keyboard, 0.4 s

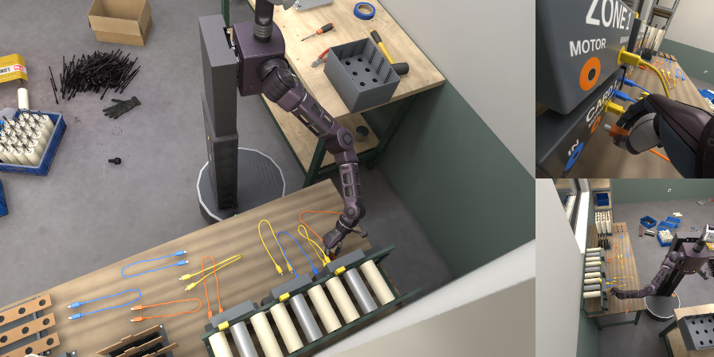R 362 1421 464, 17 90 -39, -92 0 -39, 10, tips 12 28 104, 20 51 105, 5 51 105, -9 36 47, -18 35 43. Base. Camera 2232, 7 87 49, 100 -8 0

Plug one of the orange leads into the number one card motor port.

> d6 s9 i1 e1 j1 x10
